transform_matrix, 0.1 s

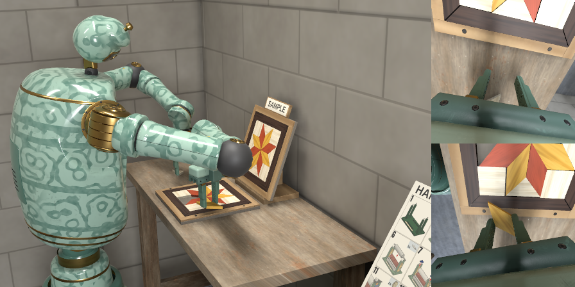R 382 -128 857, 0 0 -100, 96 27 0, 34. L 417 186 849, 1 -1 -100, -100 4 -1, 48. Base. Camera -174 -1552 1512, 36 88 -30, 92 -39 -3
right matrix: -0.269 0.963 -0.002 0.382 0.963 0.269 -0.002 -0.128 -0.001 -0.002 -1.000 0.857; gripper: 0.034
left matrix: -0.036 -0.999 0.006 0.417 -0.999 0.036 -0.013 0.186 0.013 -0.007 -1.000 0.849; gripper: 0.048
base: 0.000 0.000 0.000

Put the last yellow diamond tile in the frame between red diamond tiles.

right matrix: -0.416 0.909 -0.002 0.381 0.909 0.416 -0.002 -0.072 -0.001 -0.003 -1.000 0.857; gripper: 0.000
left matrix: -0.044 -0.999 0.004 0.421 -0.999 0.044 -0.002 0.217 0.002 -0.004 -1.000 0.850
